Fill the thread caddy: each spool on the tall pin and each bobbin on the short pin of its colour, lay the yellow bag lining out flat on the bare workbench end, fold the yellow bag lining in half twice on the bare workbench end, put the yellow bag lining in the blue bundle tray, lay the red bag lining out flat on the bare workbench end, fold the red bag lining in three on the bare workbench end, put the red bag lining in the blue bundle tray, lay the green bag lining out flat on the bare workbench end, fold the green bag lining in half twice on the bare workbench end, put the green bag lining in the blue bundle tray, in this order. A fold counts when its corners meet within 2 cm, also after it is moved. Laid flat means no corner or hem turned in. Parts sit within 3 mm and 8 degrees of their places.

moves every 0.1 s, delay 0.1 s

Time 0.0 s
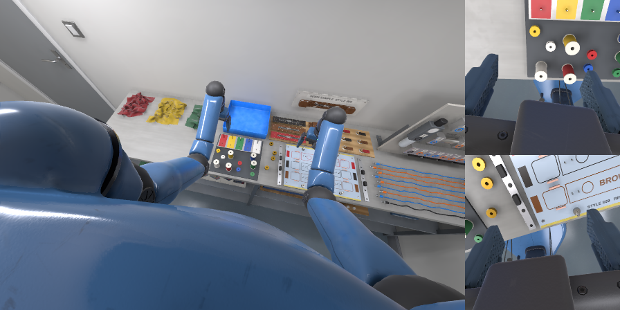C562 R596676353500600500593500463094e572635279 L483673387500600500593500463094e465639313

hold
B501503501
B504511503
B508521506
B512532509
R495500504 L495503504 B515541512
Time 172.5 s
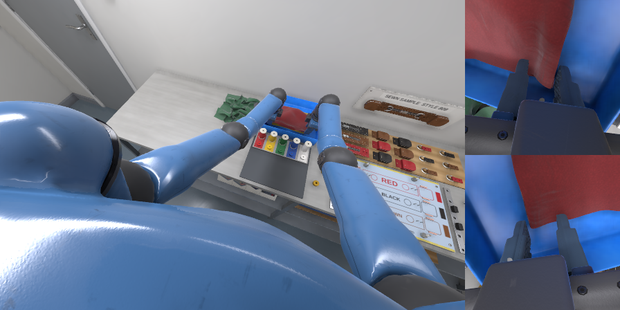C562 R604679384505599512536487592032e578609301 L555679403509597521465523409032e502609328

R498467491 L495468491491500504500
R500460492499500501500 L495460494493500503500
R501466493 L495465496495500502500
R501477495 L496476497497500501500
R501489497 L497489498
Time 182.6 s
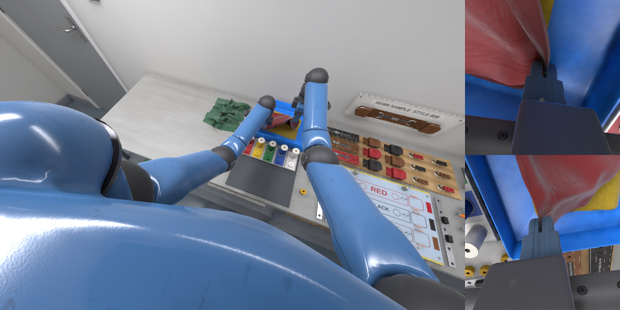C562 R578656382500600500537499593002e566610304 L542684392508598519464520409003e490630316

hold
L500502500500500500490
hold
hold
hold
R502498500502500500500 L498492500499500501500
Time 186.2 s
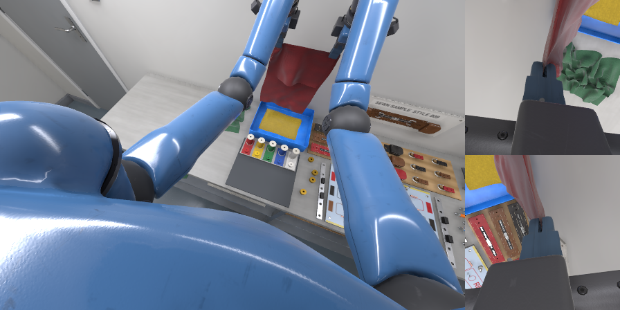C562 R592586397514592536534461586002e571581315 L545586416515592536466539414002e502581342

hold
hold
hold
hold
hold
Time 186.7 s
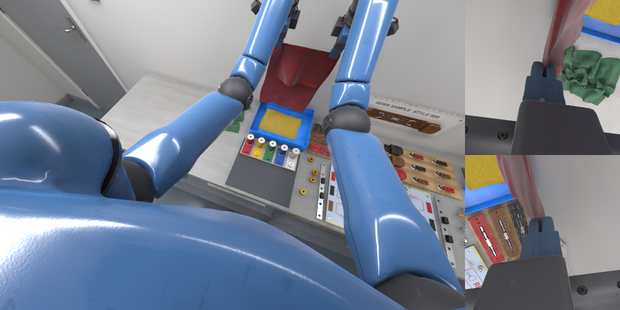C562 R592586397514592536534461586002e571581315 L545586416515592536466539414002e502581342

hold
hold
hold
hold
hold
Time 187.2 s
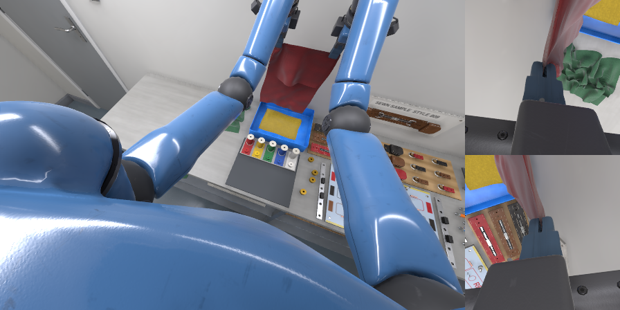C562 R592586397514592536534461586002e571581315 L545586416515592536466539414002e502581342

hold
hold
hold
hold
hold
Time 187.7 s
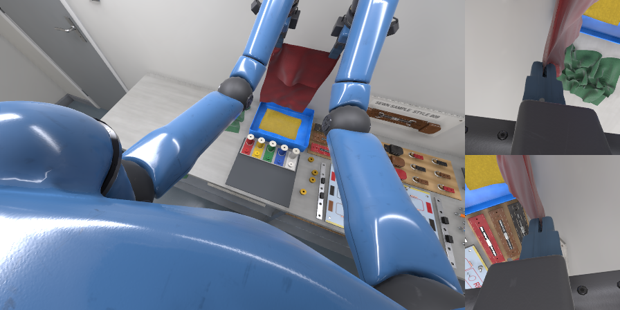C562 R592586397514592536534461586002e571581315 L545586416515592536466539414002e502581342

hold
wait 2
B500501500
B499505500
B498510500
B497515500
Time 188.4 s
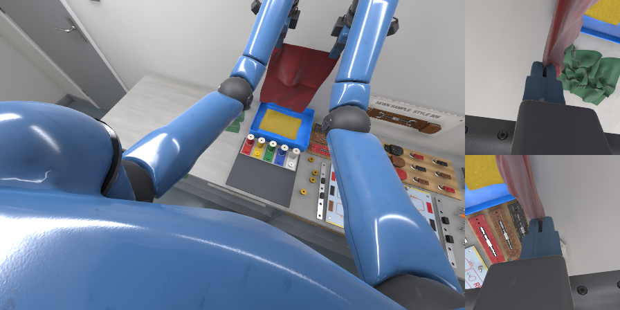C562 R591586398514592536534461586002e570581315 L545586416514592536466539414002e501581342

L495500501500500500500 B496520500
B495525500
B495530499
B494534499
B493538499
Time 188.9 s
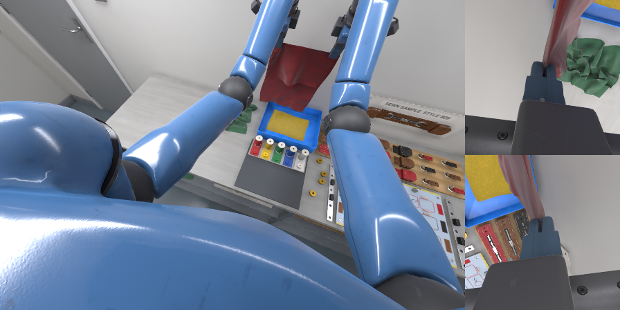C562 R591586398514592537534461586002e569581315 L545585416515592536466539414002e500580342

B492542500
B492546500
B491549500
B490552499
B490555499
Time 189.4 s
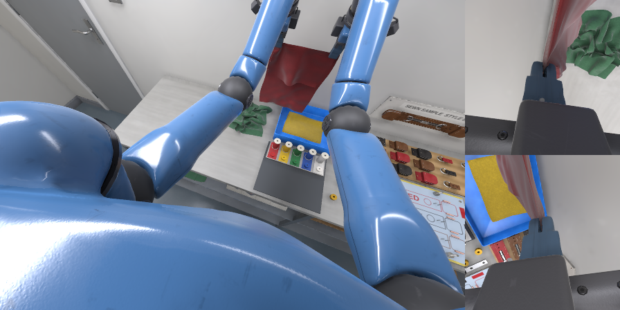C562 R591586397514592536534461586002e568581315 L545586416515592536466539414002e499580342

B490557500
B489559500
B489560499
B489561499
B488562500
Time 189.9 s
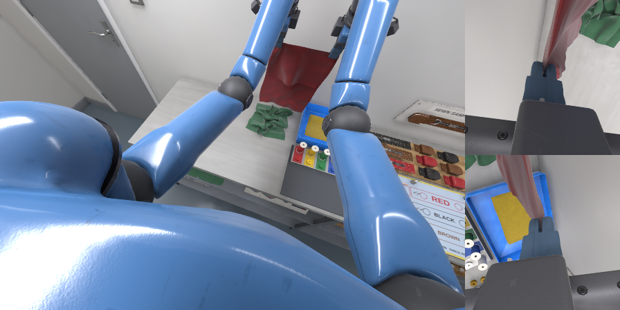C562 R591586397514592536534461586002e568581315 L545585416515592536466539414002e499580342

B488562500
B489562499
B489561499
B489560500
B489559500
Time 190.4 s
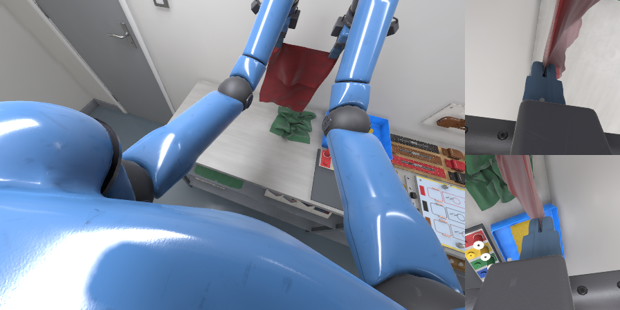C562 R592586397514592536534461586002e568581315 L545585416515592536466539414002e499581342

B490557499
B490554499
B490551500
B491549500
B492545499
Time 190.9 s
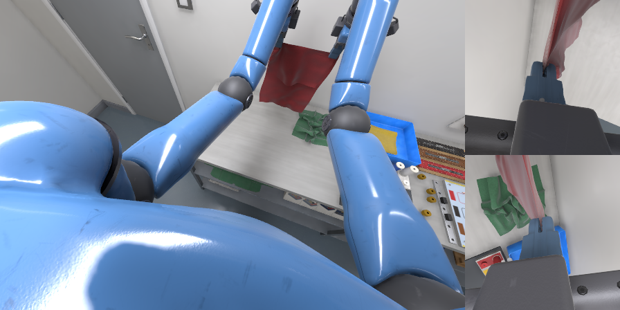C562 R592586397514592536534461586002e569581315 L545585416515592536466539414002e500581342

B492541499
B493537500
B494533500
B495529500
B495524500
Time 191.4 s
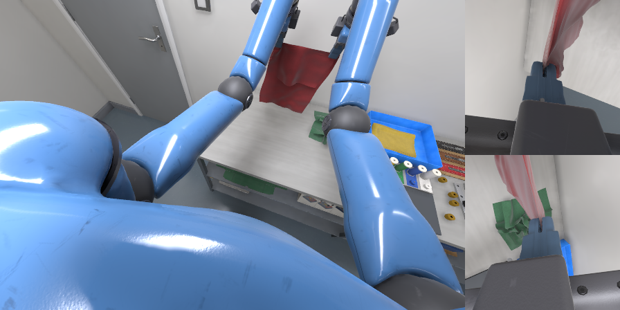C562 R592585397514592536534461586002e572581314 L545585416515592536466539414002e503581342

B496519500
B497514500
B499510500
hold
hold
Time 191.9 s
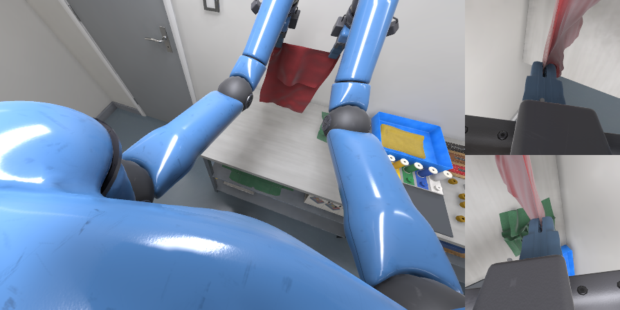C562 R592585398514592536534461586002e572581315 L545585416515592536466539414002e503581342

hold
hold
hold
hold
hold
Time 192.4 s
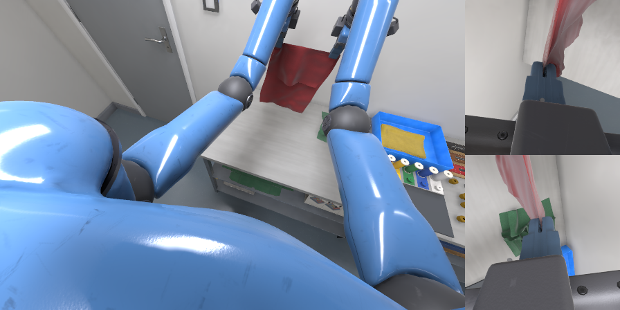C562 R591586398514592536534461586002e571581315 L545585416515592536466539414002e502580342

hold
hold
hold
R500499499500500500500 L500499499500500500500
hold
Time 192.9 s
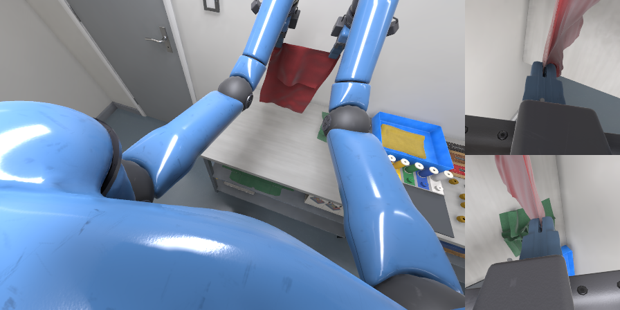C562 R591586397514592536534461586002e571581315 L545585416515592536466539414002e502580342

L499500500
hold
hold
hold
hold
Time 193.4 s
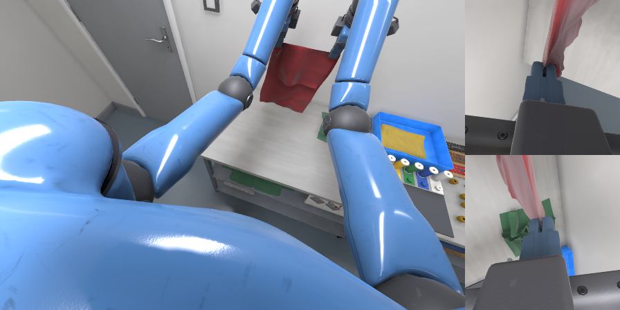C562 R591585397514592536534461586002e571581315 L545585416515592536466539414002e502580342

hold
hold
hold
hold
hold
hold
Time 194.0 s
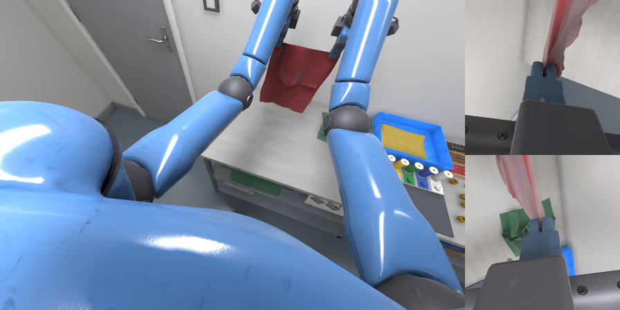C562 R591585397514592536534461586002e571581315 L545585416515592536466539414002e502580342

R499502498504500498500 L498501498504500499500
R496504495508500497500 L495503495508500497500
R493505492512500495500 L492506491512499495500
R492506489515500494500 L490507488516499494500
R489508481517500493500 L487508481517499494500
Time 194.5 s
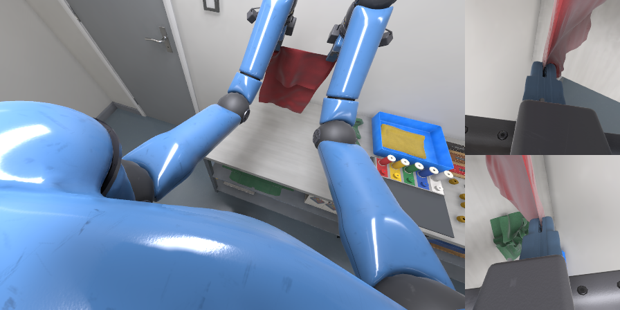C562 R589588394520583552531445578002e568597310 L542588412521583551470556422002e500598337

R487509473517500493500 L485509473517499495500
R485510463514500494500 L483510463515500495500
R484511455512500495500 L482511455512500496500
R483512452510500496500 L481512453510500497500
R483513452508501497500 L482513453508500497500
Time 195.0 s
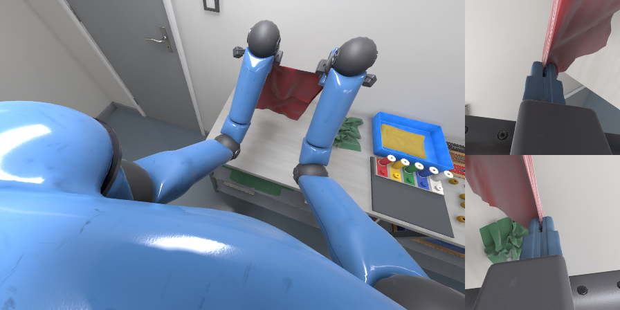C562 R580594374527564572523423560002e560625292 L533594392528565571476576440002e493626319

R483515454506501498500 L482514454506499498500
R484517456504500498500 L483516456505499499500
R485519459502500498500 L484519459503500499500
R487523465 L486523465
R495531486495501502500 L495531487495500502500
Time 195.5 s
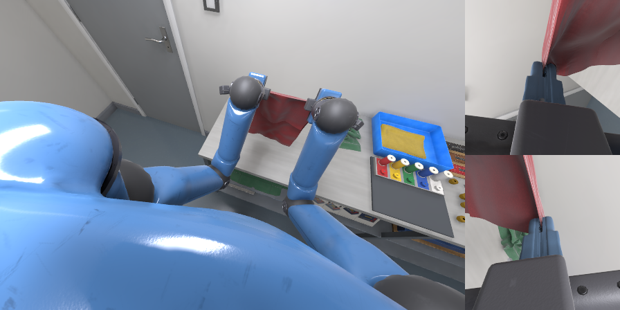C562 R571604351529558576521418554002e554642272 L524604369530558576479582446002e483642299

R504538510488501504500 L504538511488499505500
R511541526484500506500 L510541526484499506500
R513540533483500507500 L512540533483500506500
R513538534483500506500 L513538534484500506500
R513536532484500506500 L512536532484500506500
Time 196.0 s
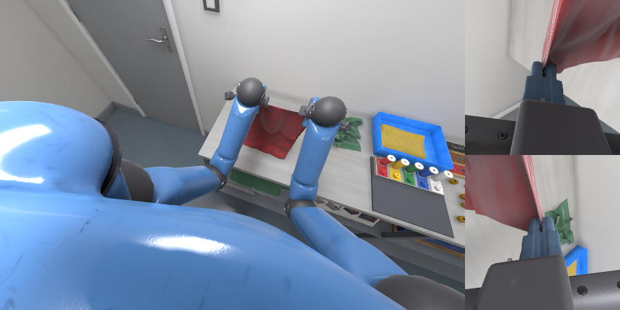C562 R575624362522579558528438573002e558639276 L528624380522578558472562427002e483639305

R513535531486500505500 L511535532485500506500
R513535533487500505500 L512534533487500505500
R514535535488500504500 L513534535489500504500
R514534536490500504500 L513534536490500504500
R514533535491500504500 L513533535491500504500
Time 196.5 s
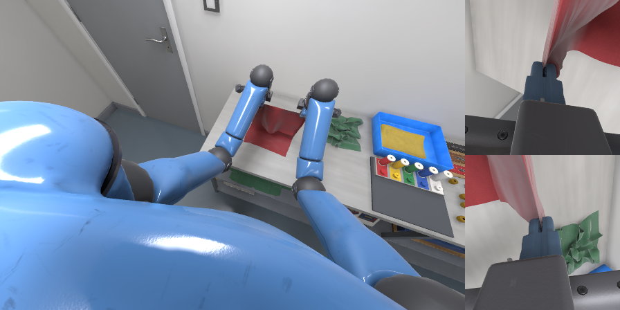C562 R582644381514591538533460585002e563628289 L535644399514591538467540415002e488629318

R513531533492501503500 L512531533492500503500
R510524525494501502500 L510524526493500502500
R507516517496500502500 L506516518495500501500
R504508509 L503507509498500501500
R502501502499500500500
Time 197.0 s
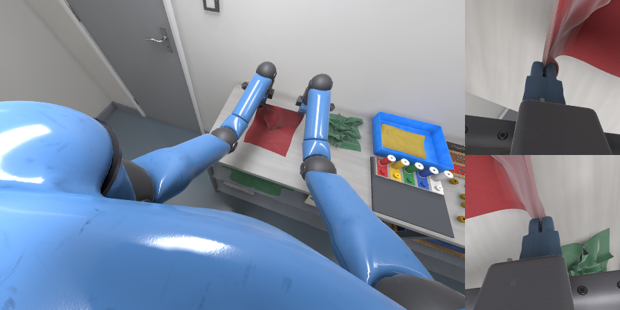C562 R587656393510595528534470589002e567616299 L540655411511595528466530411002e492617328

hold
hold
hold
hold
hold
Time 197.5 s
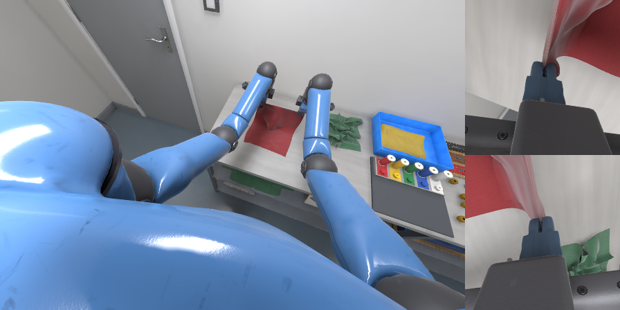C562 R587655393510595528534470589002e567616299 L540655411511595528466530411002e493617328

L500500500
hold
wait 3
R500500500 B504500501
B511501501
B517501501
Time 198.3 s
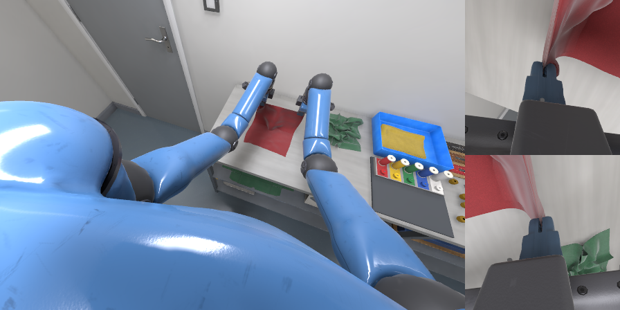C562 R587655393510595528534470589002e568616301 L540655411511595528466530411002e493617330

B520501502
B519501502
B514501501
R500498498
hold
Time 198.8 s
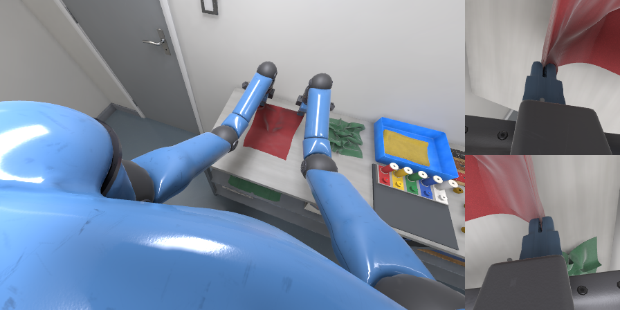C562 R587656392510596527535471589002e567616298 L540656410510596527465529411002e492617327

hold
hold
hold
hold
hold
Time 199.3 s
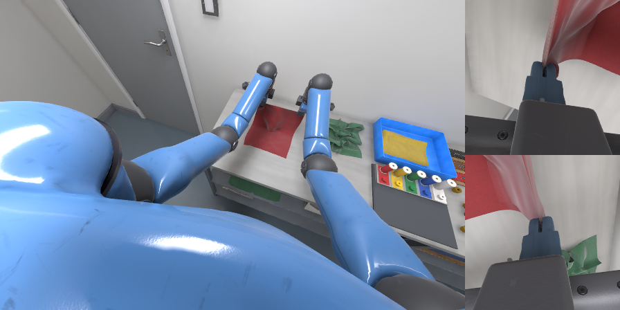C562 R587655393510595528534470589002e567616300 L540655411511595528466530411002e493617329

hold
hold
hold
hold
hold
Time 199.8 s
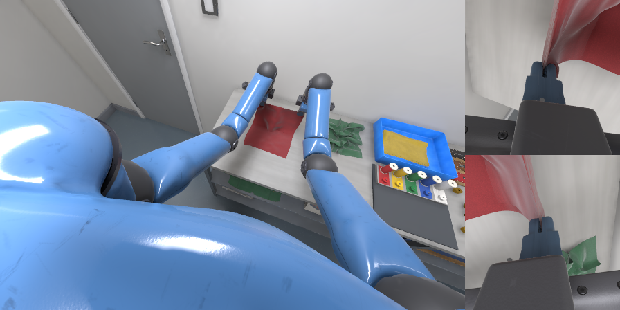C562 R587655393510595528534470589002e567616300 L540655411511595528466530411002e493617329

R503511505501500499500 L503512505501500500500
R507523509502500499500 L506523510502500499500
R509533512504500499500 L508532513504500498500
R510539514506501498500 L509538516506500498500
R509539513507501497500 L507539514507501497500
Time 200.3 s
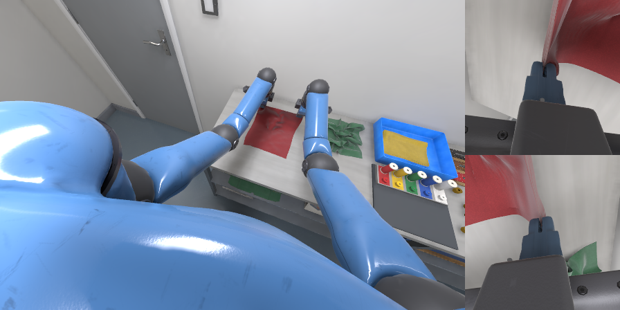C562 R590666397512594532534466588002e568615300 L543666415512594532466534412002e494615330

R506536511509500496524 L505536512509501497524
R504530509509500496500 L502531509509500497500
R503523506507500497500 L501523506508500497500
R501512504504500498500 L501512503
R499503501502500499500 L501503501
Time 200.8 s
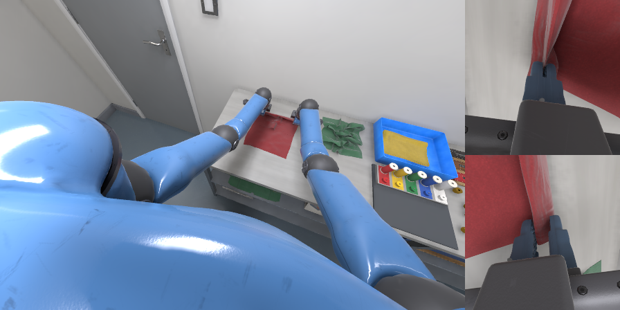C562 R593683402517588544532453582026e568616299 L545683421517588544468548418007e493617328

R499498501 L501499500
R500496499 L500496500
R499486498 L499487498
R498478494500500500540 L498477495500500500540
R493477485501500499540 L494476485502500499540
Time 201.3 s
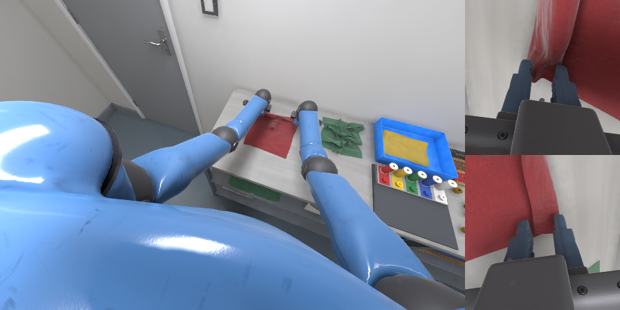C562 R592678401518588545532452582026e567620296 L545678420517588544468548418040e492619326

R489479476503500499540 L490479477503500499539
R487482470504500499540 L487483471504500499500
R484486463505500498540 L484486465505500498500
R480491456506500497539 L481491458506500497500
R477493450507500497500 L478493453507500497500
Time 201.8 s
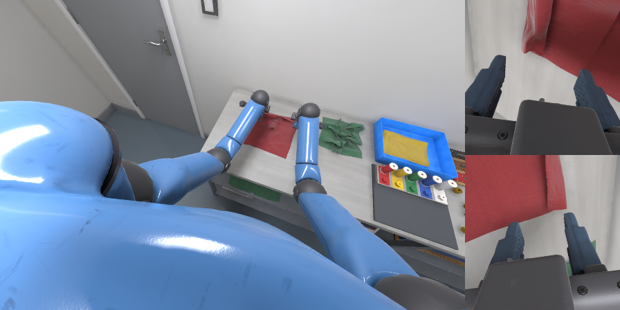C562 R584669384521583552530444577067e561639276 L537669403521583552470556423079e482638308

R474492442508500497500 L475492445508500497500
R471491436509500497500 L473491439509500497500
R472491437509500497500 L473491440509500497500
R476492445508500497500 L476492448508500497500
R482495460506500498500 L483494463506500498500
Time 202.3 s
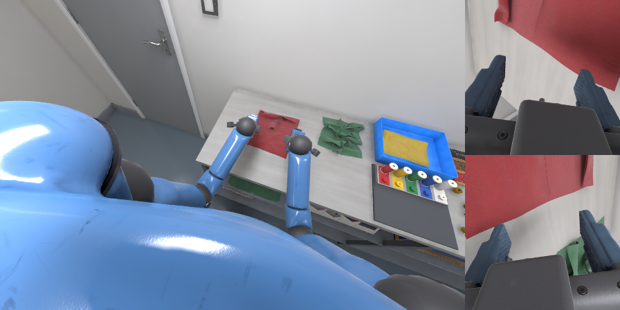C562 R571664355525573564527432568079e554652241 L525664376525573563473568432079e463652278

R489498476503500499500 L490497477504500499500
R495500490501500499500 L496500490
hold
hold
L500500500
